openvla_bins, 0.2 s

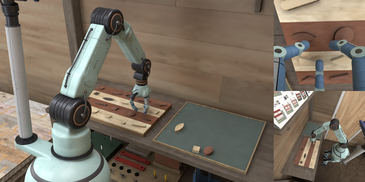R 28 93 1572, 3 88 48, -46 -42 79, 45, tips 0 -31 147, 26 15 146, -27 15 147. Base. Camera 904, -3 -88 -48

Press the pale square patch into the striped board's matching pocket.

154 142 101 128 129 129 81 128 128 128 128 128 128 128 128 128 128 128 128
